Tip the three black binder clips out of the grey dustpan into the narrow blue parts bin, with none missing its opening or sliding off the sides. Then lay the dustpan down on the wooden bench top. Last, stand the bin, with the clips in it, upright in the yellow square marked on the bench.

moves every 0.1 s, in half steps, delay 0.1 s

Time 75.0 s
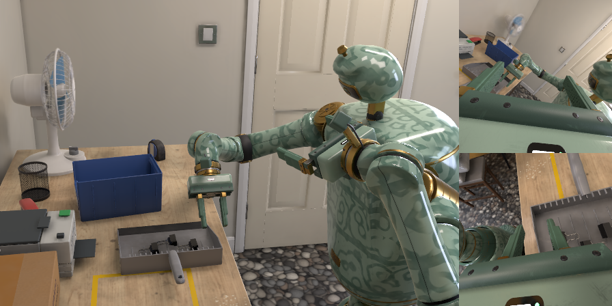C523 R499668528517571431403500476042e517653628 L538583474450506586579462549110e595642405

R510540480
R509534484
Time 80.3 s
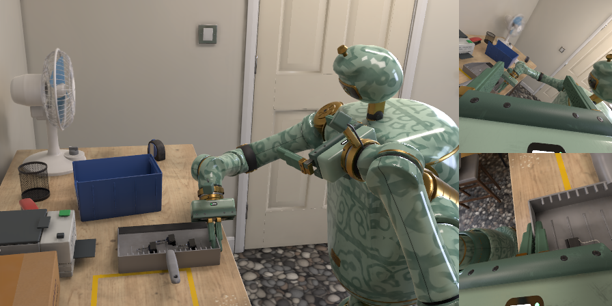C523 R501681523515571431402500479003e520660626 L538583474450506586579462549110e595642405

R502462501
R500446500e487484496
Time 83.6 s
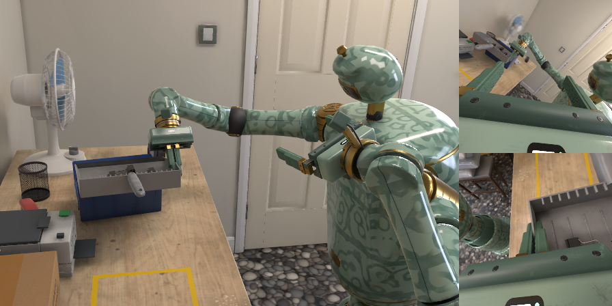C523 R472643548523571433406498466003e510631630 L538583474450507586579462549110e595642405

R500470506481500494500
R500462508473498492500e506518502
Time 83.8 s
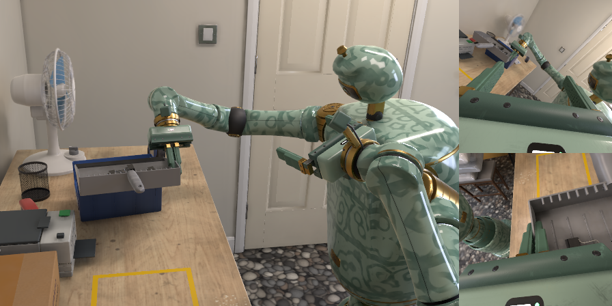C523 R472641549525566429406499466003e510632631 L538583474450507586579462549110e595642405

R496458513469500491500
R495458515469500491500
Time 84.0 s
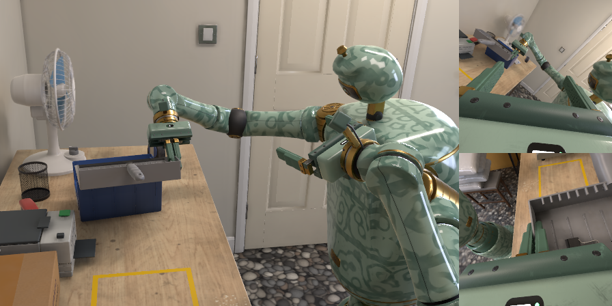C523 R472638549527560424406499465003e511633631 L538583474450506586579462549110e595642405

R494458519469500491500
R494458521467500490500
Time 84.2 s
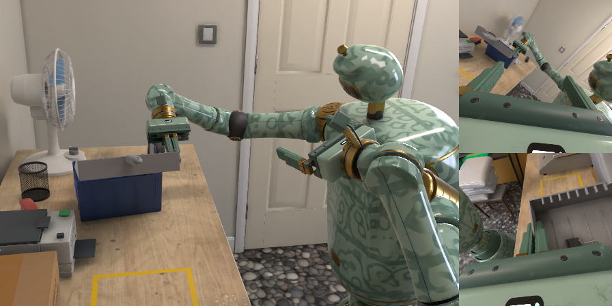C523 R471633551530550418406499466003e511635631 L538583474450507586579462549110e596642405

R493458525467500490500
R492460527469500491500
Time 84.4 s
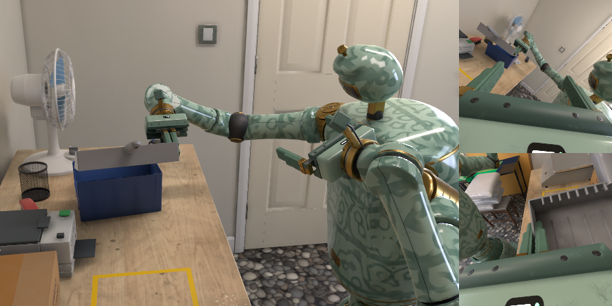C523 R470629553532538413406499466003e512636632 L538583474450507586579462549110e596642405

R493458529469500491500
R493458531469500491500
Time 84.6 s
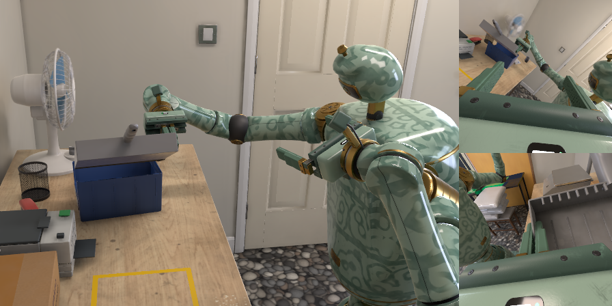C523 R469625556533527409406499466003e513638632 L538583474450507586579462549110e596642405

R490460534469500493500
R487462536467500490500
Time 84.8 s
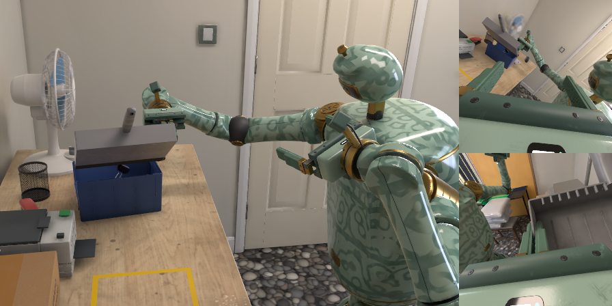C523 R468620559534515407406500466003e513639632 L538583474450507586579462549110e596642405

R489464538467500490500
R488466540469498491500
